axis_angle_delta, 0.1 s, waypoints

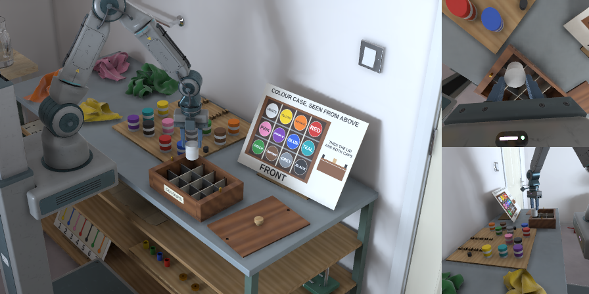R 418 -202 920, 0 0 -100, 72 -69 0, 43. Base. Camera -776 -1735 2108, 56 64 -53, 76 -65 0

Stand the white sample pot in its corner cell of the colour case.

position: 0.0 0.0 -2.5; rotation: 0.25 -0.58 -0.78 0.1; gripper: 3.7
base: 0.0 0.0 0.0
